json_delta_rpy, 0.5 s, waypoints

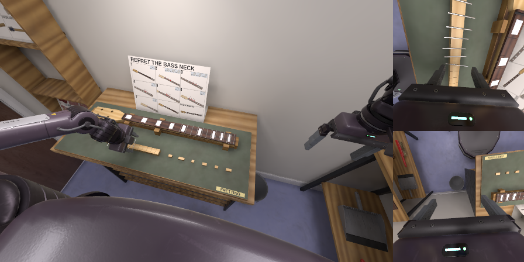R 419 -291 305, 0 0 -100, 0 100 0, 110. L 394 408 68, 33 1 -94, 94 2 33, 64. Base. Head 16 54. Camera 124 21 679, 56 16 -82, 27 -96 0

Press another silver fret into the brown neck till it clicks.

{"right": {"position": {"x": 0.7, "y": 0.0, "z": -0.2}, "rotation": {"roll": 0.1, "pitch": 0.0, "yaw": 0.0}}, "left": {"position": {"x": -5.7, "y": 5.9, "z": -5.7}, "rotation": {"roll": 0.2, "pitch": -5.6, "yaw": 0.0}, "grip": 0.65}, "base": {"forward": 0.0, "left": -0.1, "turn_left": 0.0}}
